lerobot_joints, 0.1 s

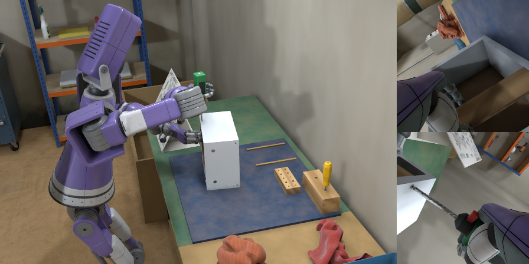R joints 120 10 -113 118 -1 -63 25, 483 160 1207, 100 7 -7, -7 100 -6, 0, tips 16 46 120, 20 59 121, 5 48 123, -12 60 122. L joints 7 60 -33 126 -76 -13 32, 427 159 1011, 100 1 -8, -1 100 1, 34, tips 14 -21 124, 18 -70 125, 3 -71 125, -14 -71 121. Torso joints 511. Base. Camera 134 -1541 1999, 14 86 -49, 98 -20 -6
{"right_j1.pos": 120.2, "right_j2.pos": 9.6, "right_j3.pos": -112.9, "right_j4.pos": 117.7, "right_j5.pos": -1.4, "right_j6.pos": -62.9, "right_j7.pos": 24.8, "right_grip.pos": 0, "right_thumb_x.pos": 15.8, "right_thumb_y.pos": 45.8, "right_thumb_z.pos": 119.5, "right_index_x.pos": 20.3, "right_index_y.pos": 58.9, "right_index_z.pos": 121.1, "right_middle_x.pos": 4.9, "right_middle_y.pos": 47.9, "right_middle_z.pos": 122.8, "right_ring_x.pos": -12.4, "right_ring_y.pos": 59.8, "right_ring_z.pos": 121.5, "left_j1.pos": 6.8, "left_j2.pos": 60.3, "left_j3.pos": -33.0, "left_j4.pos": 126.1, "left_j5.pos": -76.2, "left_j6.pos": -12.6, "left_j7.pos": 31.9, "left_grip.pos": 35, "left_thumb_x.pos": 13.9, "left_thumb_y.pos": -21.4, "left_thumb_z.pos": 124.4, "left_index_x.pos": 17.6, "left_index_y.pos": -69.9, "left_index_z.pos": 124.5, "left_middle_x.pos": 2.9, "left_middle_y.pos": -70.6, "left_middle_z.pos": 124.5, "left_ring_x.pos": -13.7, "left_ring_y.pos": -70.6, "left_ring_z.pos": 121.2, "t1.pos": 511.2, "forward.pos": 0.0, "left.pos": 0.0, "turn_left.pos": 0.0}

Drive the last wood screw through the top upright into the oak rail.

{"right_j1.pos": 119.8, "right_j2.pos": 9.4, "right_j3.pos": -113.1, "right_j4.pos": 117.9, "right_j5.pos": -1.7, "right_j6.pos": -63.6, "right_j7.pos": 24.8, "right_grip.pos": 0, "right_thumb_x.pos": 19.6, "right_thumb_y.pos": 81.7, "right_thumb_z.pos": 95.6, "right_index_x.pos": 20.3, "right_index_y.pos": 52.8, "right_index_z.pos": 119.0, "right_middle_x.pos": 4.9, "right_middle_y.pos": 35.3, "right_middle_z.pos": 116.4, "right_ring_x.pos": -12.4, "right_ring_y.pos": 58.9, "right_ring_z.pos": 120.7, "left_j1.pos": 7.0, "left_j2.pos": 60.1, "left_j3.pos": -33.6, "left_j4.pos": 126.2, "left_j5.pos": -75.0, "left_j6.pos": -14.0, "left_j7.pos": 30.6, "left_grip.pos": 20, "left_thumb_x.pos": 20.4, "left_thumb_y.pos": -75.2, "left_thumb_z.pos": 95.4, "left_index_x.pos": 20.1, "left_index_y.pos": -40.4, "left_index_z.pos": 113.8, "left_middle_x.pos": 3.7, "left_middle_y.pos": -57.5, "left_middle_z.pos": 120.5, "left_ring_x.pos": -13.4, "left_ring_y.pos": -65.5, "left_ring_z.pos": 120.1, "t1.pos": 511.2, "forward.pos": 0.2, "left.pos": 0.0, "turn_left.pos": 0.0}
